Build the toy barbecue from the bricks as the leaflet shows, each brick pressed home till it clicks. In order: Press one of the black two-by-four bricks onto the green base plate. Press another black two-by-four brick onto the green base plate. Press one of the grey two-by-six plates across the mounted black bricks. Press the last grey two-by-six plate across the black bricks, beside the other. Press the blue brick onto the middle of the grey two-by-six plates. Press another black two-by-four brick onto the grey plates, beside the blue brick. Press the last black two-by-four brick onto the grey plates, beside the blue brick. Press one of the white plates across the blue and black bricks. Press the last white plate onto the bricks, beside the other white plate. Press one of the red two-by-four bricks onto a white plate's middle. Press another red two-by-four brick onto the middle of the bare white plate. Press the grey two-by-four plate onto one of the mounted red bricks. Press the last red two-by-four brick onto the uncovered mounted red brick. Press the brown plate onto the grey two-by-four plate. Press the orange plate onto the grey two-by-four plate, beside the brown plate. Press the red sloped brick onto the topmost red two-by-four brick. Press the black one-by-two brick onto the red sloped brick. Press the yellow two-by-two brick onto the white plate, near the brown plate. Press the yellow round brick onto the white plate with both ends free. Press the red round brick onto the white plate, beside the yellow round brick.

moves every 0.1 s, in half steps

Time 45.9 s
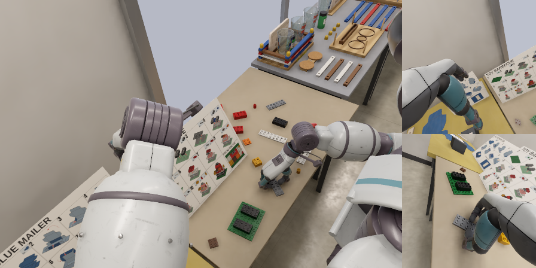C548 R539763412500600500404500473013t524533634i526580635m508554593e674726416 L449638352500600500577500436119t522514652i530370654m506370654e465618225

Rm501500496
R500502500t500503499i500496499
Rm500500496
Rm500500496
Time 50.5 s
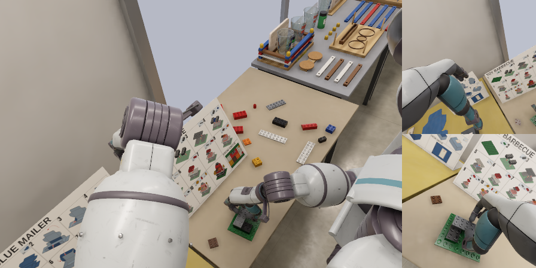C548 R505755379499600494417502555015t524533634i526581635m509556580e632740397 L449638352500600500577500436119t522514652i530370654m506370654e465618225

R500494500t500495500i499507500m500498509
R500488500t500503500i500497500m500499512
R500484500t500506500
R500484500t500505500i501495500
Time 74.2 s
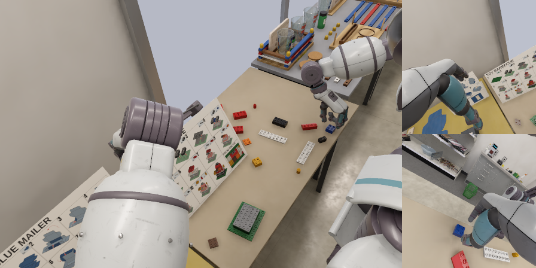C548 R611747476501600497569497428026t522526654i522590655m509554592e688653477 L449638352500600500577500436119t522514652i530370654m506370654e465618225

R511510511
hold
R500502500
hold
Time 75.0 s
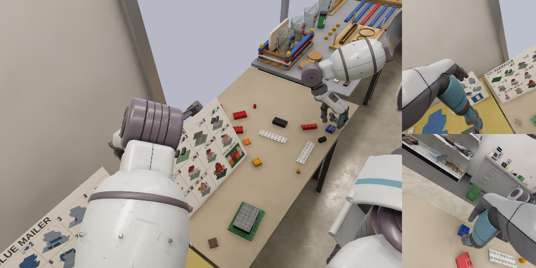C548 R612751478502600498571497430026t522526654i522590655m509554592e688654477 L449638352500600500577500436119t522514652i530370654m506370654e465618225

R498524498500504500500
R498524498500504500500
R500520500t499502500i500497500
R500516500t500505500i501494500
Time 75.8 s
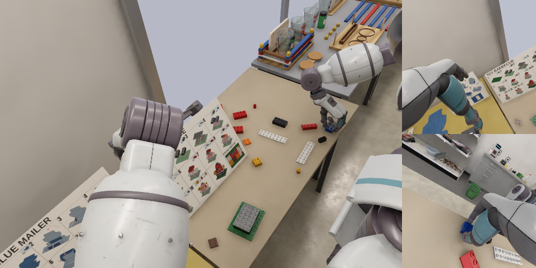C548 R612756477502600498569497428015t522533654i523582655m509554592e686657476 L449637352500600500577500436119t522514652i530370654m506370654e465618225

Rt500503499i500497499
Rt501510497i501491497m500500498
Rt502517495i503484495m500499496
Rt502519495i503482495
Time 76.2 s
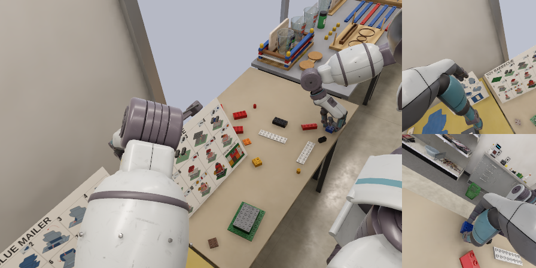C548 R612756477502600498569497428012t521534653i524581655m509554590e686657476 L449638352500600500577500436119t522514652i530370654m506370654e465618225

R498496498m500500496
R494490496500502500500i502482495m500500496
R481472483500508500500m500500496
R464448466500514500500m500500496
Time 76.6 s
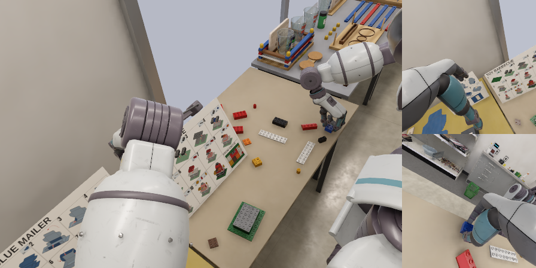C548 R610753475502600498567497426012t521534653i523580655m509554585e686656477 L449638352500600500577500436119t522514652i530370654m506370654e465618225

R443428447500520500500
R426422429500526500500t502519495m500500496
R415436419500532500500
R409458412498534500500
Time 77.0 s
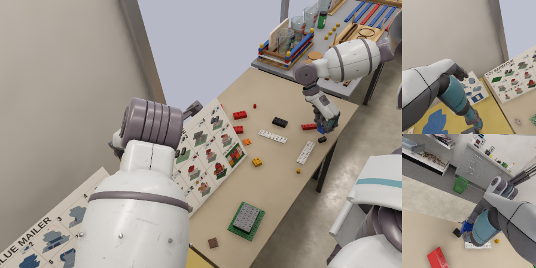C548 R595739461501600499552498415012t521534653i523580655m509554581e683658478 L449638352500600500577500436119t522514652i530370654m506370654e465618225

R407480412498534500500m500501498
R407494410498534500500e448558501
R407500410498536500500e446558499
R405500410498536502500m500501499e444558497
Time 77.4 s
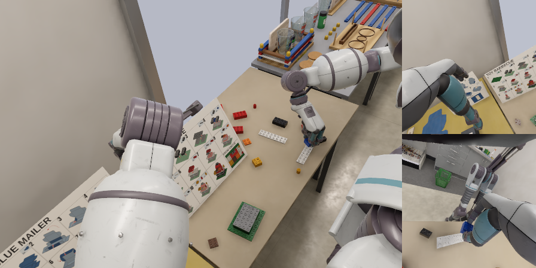C548 R576737443502600498530497405013t521534653i523580655m509555579e673669478 L449638352500600500577500436119t522514652i530370654m506370654e465618225

R407502410498534502500
R407502410500534502500
R407500408500536502500
R407500408500536502500
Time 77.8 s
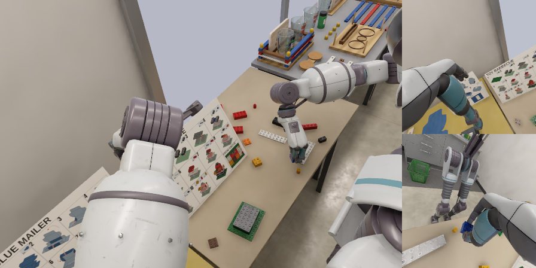C548 R558737425501600498507498400013t521534653i523580655m509555579e660682476 L449637352500600500577500436119t522514652i530370654m506370654e465618225

R407500410498536502500
R405500410498534502500
R405500410500534502500
R405502408500534502500
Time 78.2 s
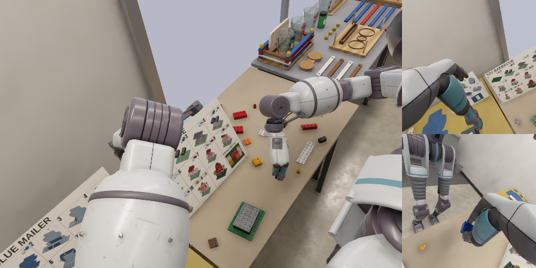C548 R542737410501600497486497401013t521534653i523580655m509555579e646694471 L449638352500600500577500436119t522514652i530370654m506370654e465618225

R407502408500536502500
R407502408500536502500
R407502410500536502500
R409504410500534504500
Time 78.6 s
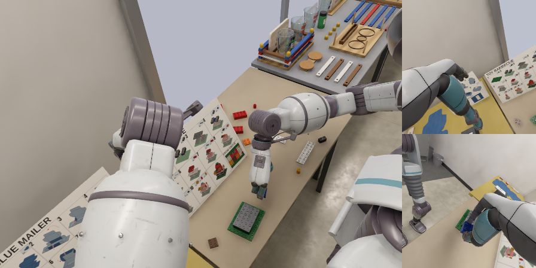C548 R521737390501600497460497409013t521534653i523580655m509555579e629706463 L449638352500600500577500436119t522514652i530370654m506370654e465618225

R417512419500530504500
R430524430500526502500
R449534451500520502500
R470542468500512502500
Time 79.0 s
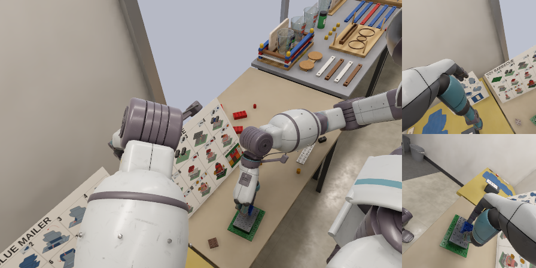C548 R508742377500600497446497416013t521534653i523580655m509555579e617714453 L449638352500600500577500436119t522514652i530370654m506370654e465618225

R487538487
R494526496
R500512500500502502500
R500506500
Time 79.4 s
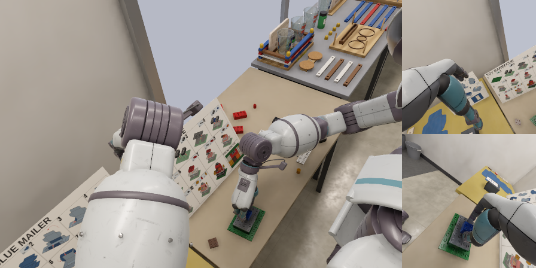C548 R507746376499600497444497417013t521534653i523580655m509555579e617716450 L449637352500600500577500436119t522514652i530370654m506370654e465618225

hold
hold
hold
R502502498500500504500
R502502496
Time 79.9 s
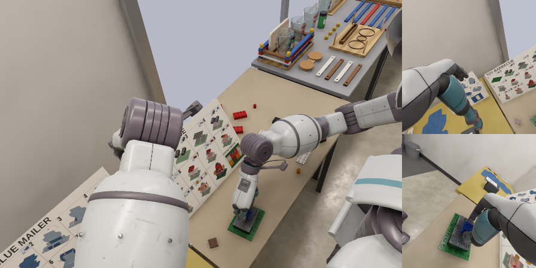C548 R507747376497600496444496417013t521534653i523580655m509555579e618717450 L449638352500600500577500436119t522514652i530370654m506370654e465618225

R504504496500498504500
hold
R500504500
R498506500
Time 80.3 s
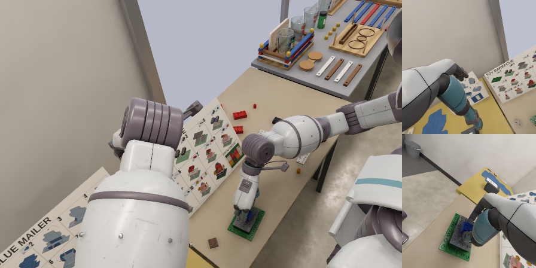C548 R507747375496600496445495417013t521534653i523580655m509555579e619717450 L449638352500600500577500436119t522514652i530370654m506370654e465618225

R500506500
R500504500
R500504500
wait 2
R500510500t504527491i505474491m500500501
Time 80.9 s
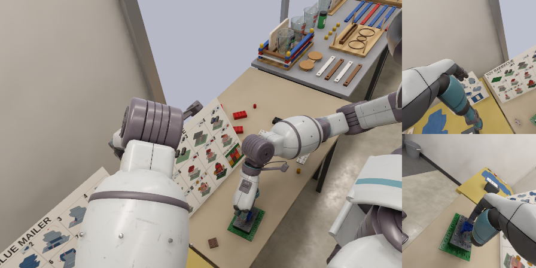C548 R507748375496600496445495417013t521535653i523580655m509555579e619717449 L449638352500600500577500436119t522514652i530370654m506370654e465618225

R500516500t505533488i506468488
R502520500t505534488i506467487
R502522500t503533488i503466486m500500499
R502520500t502533488
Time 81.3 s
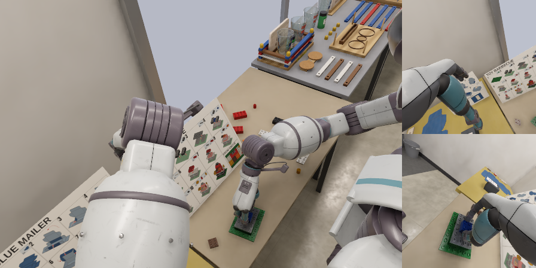C548 R507749376496600497444495417011t524537652i535580655m509556579e620717449 L450638352500600500577500436119t522514652i530370654m506370654e465618225

hold
hold
R502520500i491468486
R502518500500498500500
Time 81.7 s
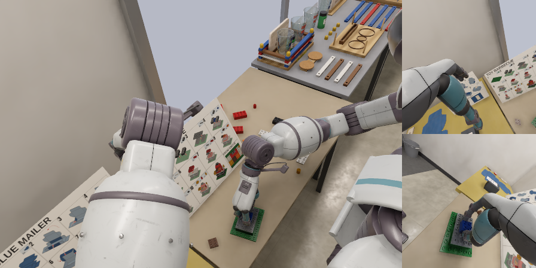C548 R507749375497600497444496417008t522538652i545577654m509555578e619717449 L450638352500600500577500436119t522514652i530370654m506370654e465618225

R502514500i488470487
R500506500t504523493i483480493
R498500502t507506499i495492498
R498494502t511499501i515497500
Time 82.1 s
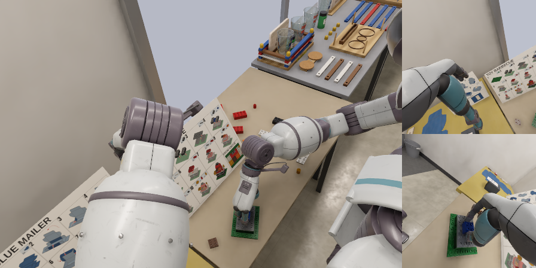C548 R507749376497600497444496417009t515538652i535580655m509555578e619717449 L449638352500600500577500436119t522514652i530370654m506370654e465618225

Rt509498500i514497499
R502496500t504499500i506499499
R502498500t501499500i502500499
R500494500t501496500i496504500m500499504
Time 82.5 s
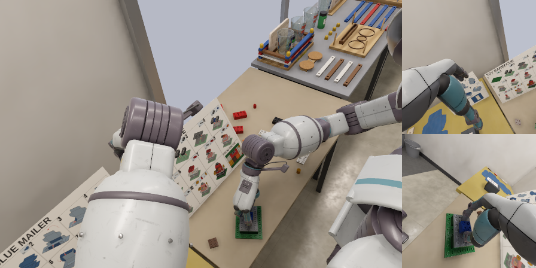C548 R507748376496600497444495417012t521535652i546579654m509555578e619717449 L449637352500600500577500436119t522514652i530370654m506370654e465618225

R500484500t501491501i485511501m500499507
R500472500t501499501i479506500m499499514
R500466500t500504501i482498500
R500468500i490496499
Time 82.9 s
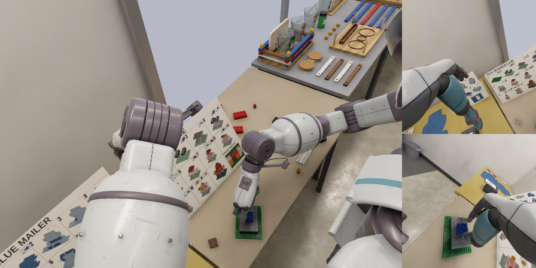C548 R507742376496600497445495417015t522534653i524585655m508554592e618716450 L449637352500600500577500436119t522514652i530370654m506370654e465618225

R500482500t500506500i497496500
R500494500498500500500t500505500i500495500
R502502502
R502504502498500500500t500504500i501494500
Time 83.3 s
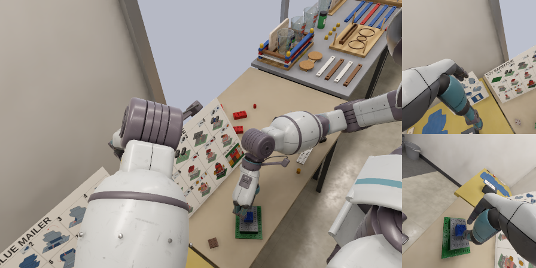C548 R508741376496600496445495417007t522539653i523579655m508554593e618715451 L449638352500600500577500436119t522514652i530370654m506370654e465618225

Rt500504500i501494500
R502502500498500500500t500504500i501495500
R502502500t499504500i500494500
R502502500498500500500t499500500i500498500
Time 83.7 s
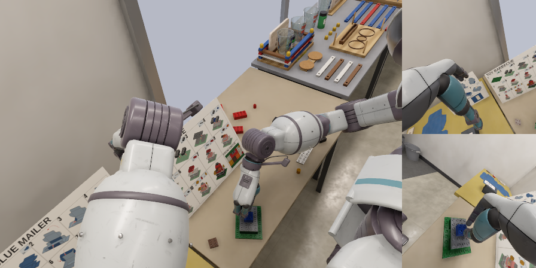C548 R508741376496600495445494417000t521544653i524573655m508554593e619716451 L449637352500600500577500436119t522514652i530370654m506370654e465618225

R500502500t501512496i502487496m501500498
R500504502498500500500t500501500i500498500m501500500
R500506500t501504499i501496499
R502508500t500503499i500497499m500500496
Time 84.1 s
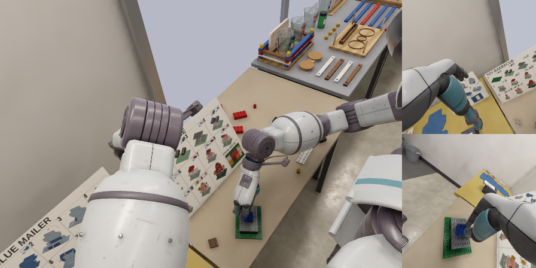C548 R508742376496600494445493417000t522548652i525567654m509554592e619716451 L449638352500600500577500436119t522514652i530370654m506370654e465618225

R500510500t500498501i500502501m499500501
R500514500t500501500i500499500m500500501
R500514500t500499500i500501500m500500499
R500514500t500499501i500502501m500500501
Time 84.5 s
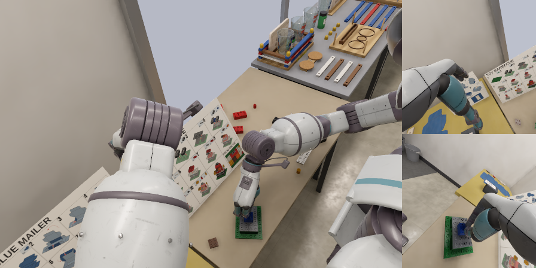C548 R508744376496600494445493417000t522548652i525567654m509554591e620716450 L449637352500600500577500436119t522514652i530370654m506370654e465618225

R500514502i499504501m500500501
R502518502
R502520502i499505501
Ri499506502
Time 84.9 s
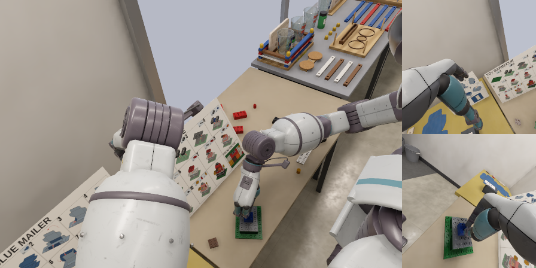C548 R508744376496600493445492417000t521546653i525567654m509554593e620716450 L450638352500600500577500436119t522514652i530370654m506370654e465618225

Ri499507502
hold
Ri499508503
R500516502i498509503
R500508500
R500502500i498510502
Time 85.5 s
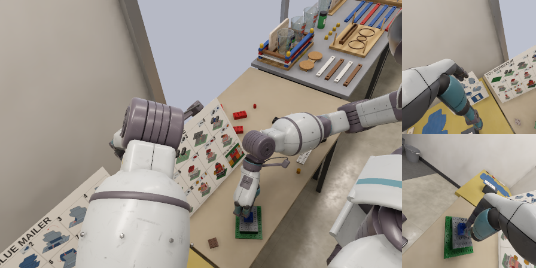C548 R508744376496600493445492417000t521546654i525568655m509554593e620716451 L450638352500600500577500436119t522514652i530370654m506370654e465618225

R498496500
R498492500502496500500i499508502
R498492498502488500500i500500499
R500494498500478500500i501495499
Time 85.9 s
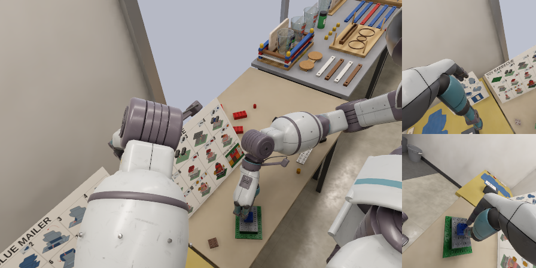C548 R508743376496600494447493415000t521546654i523577657m509554593e619715451 L449637352500600500577500436119t522514652i530370654m506370654e465618225

R502496498500468500500i501494499
R502496500500464500500i501496499
R500498500500460500500
R500498498498460498500
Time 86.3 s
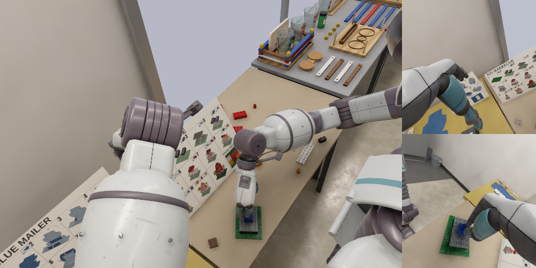C548 R508742376497600494469493405000t521546654i525570655m509554593e612712454 L449637352500600500577500436119t522514652i530370654m506370654e465618225

R500498496498460498500
R500500498500470500500
R500500500500484500500
R500500500
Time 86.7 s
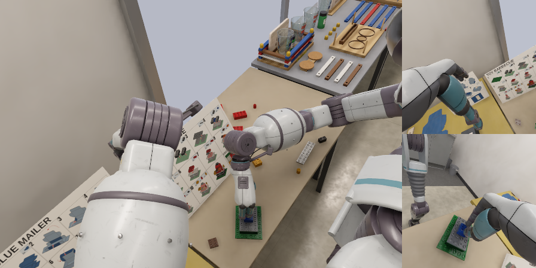C548 R508742375499600493489493401000t521546654i525571655m509554593e605710455 L449638352500600500577500436119t522514652i530370654m506370654e465618225

hold
hold
hold
hold
R500506498
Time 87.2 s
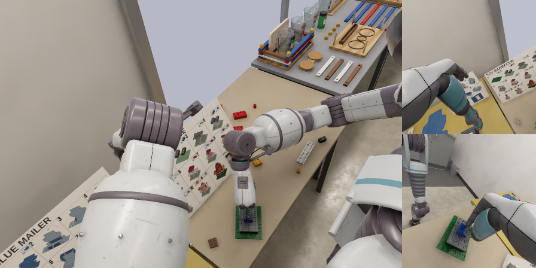C548 R508742375499600493489493401000t521546654i525571655m509554593e605710455 L449637352500600500577500436119t522514652i530370654m506370654e465618225

R500510496
R500510496
R500508498
R500512500
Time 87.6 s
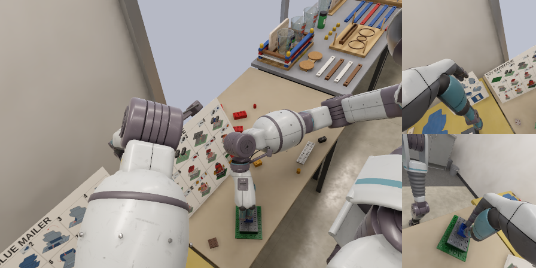C548 R508744375499600493489493401000t521546654i525571655m509554593e605710454 L449637352500600500577500436119t522514652i530370654m506370654e465618225

R500516500
R500518500
R500520500
R500520500
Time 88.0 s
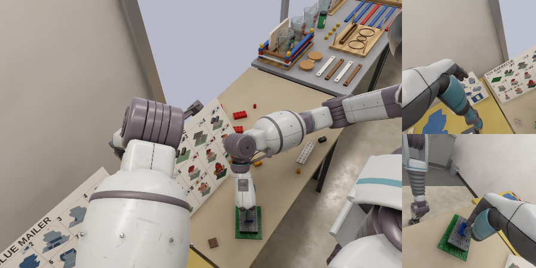C548 R508745375499600493489493401000t522546653i525572655m509554593e606711454 L450637352500600500577500436119t522514652i530370654m506370654e465618225

Rt500499500i500499500
Ri500498500
Rt499499500
hold
R500514500
R500508502
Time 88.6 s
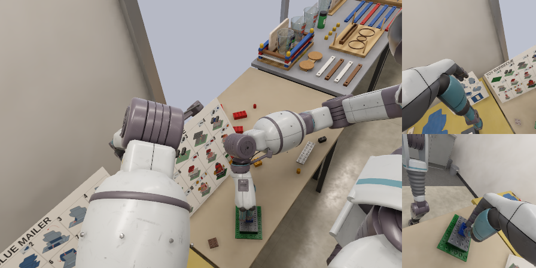C548 R508745374499600493489493401000t521546653i524570655m509554593e606711454 L450638352500600500577500436119t522514652i530370654m506370654e465618225

R500500502t499496500i499503500
R500494500t500491500i499507499
R500490500502500500500t500486500i498512499
R500490498504502500500t500486500i498513500
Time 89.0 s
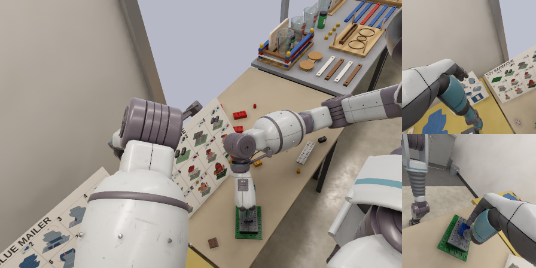C548 R508744375499600493489493401007t521538653i524577654m509554593e605711454 L449638352500600500577500436119t522514652i530370654m506370654e465618225

R500494498506504498500t500489500i498512500
R502498496506504498500t500491500i499510500
R500498498504504498500i499506500
R500500498502502500500
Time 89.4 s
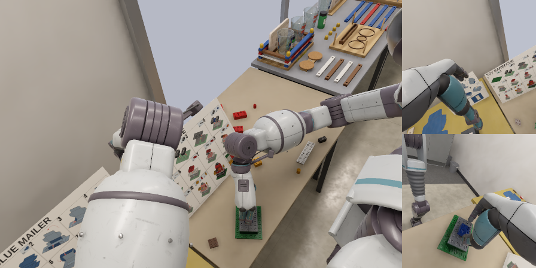C548 R509743374500600497487497401026t521526653i522590655m509554593e604710454 L449637352500600500577500436119t522514652i530370654m506370654e465618225

R500504500
R502510500
R500514502
R500516500
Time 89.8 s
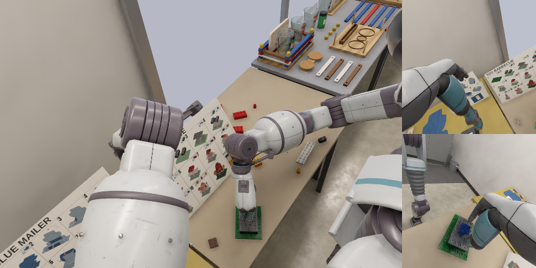C548 R509745374499600497486497401027t521525653i522591655m509554593e605710454 L449637352500600500577500436119t522514652i530370654m506370654e465618225

R500518500
R500518498
R500514500
R500508500
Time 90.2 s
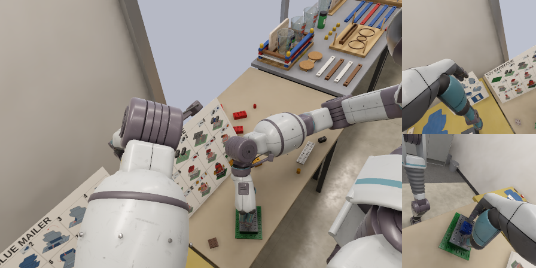C548 R508748374499600497486497401027t521525653i522591655m509554593e605711453 L449637352500600500577500436119t522514652i530370654m506370654e465618225

R500506500
hold
hold
Rt500502500i500498500
Rt501506500i501495500
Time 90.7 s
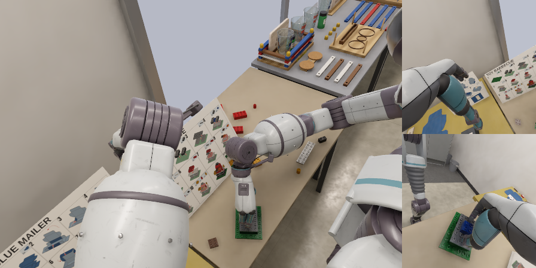C548 R508749374499600497486497401027t521525653i522591655m509554593e606711453 L449637352500600500577500436119t522514652i530370654m506370654e465618225

Ri501495500
Ri500495500
Rt500503500i500495500
Rt499503500i500495500
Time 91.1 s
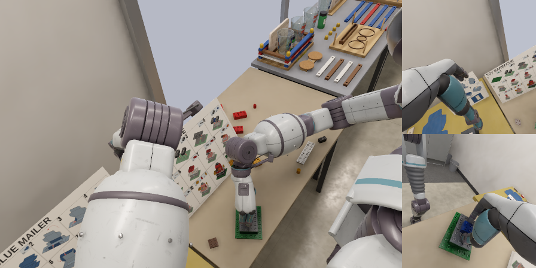C548 R508749374499600497486497401018t522531653i523585655m509554593e606711453 L449638352500600500577500436119t522514652i530370654m506370654e465618225

Rt500503500i501495500
Rt500504500i501495500
Rt500501500i500498500
Rt500505499i500494498m500500498
Rt501509498i501490497m500499496
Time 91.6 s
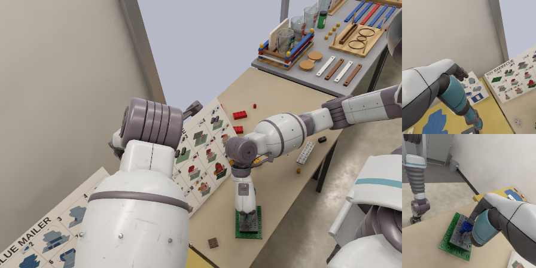C548 R508749374499600497486497401014t521533653i523581655m509554592e606711453 L449638352500600500577500436119t522514652i530370654m506370654e465618225

Rt501511497i502489497
Rt501512497i502488497m500500496
Rm500500496
Rm500500496
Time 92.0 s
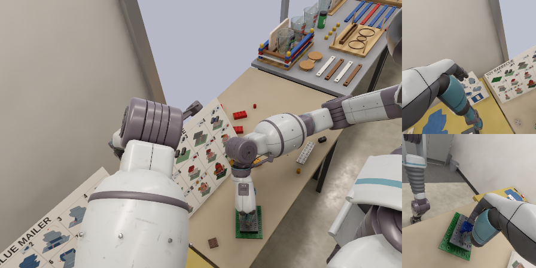C548 R508749374499600497486497401013t522534653i523580655m509554587e606711453 L449638352500600500577500436119t522514652i530370654m506370654e465618225

Rm500500496
hold
Rm500500496
R500498500
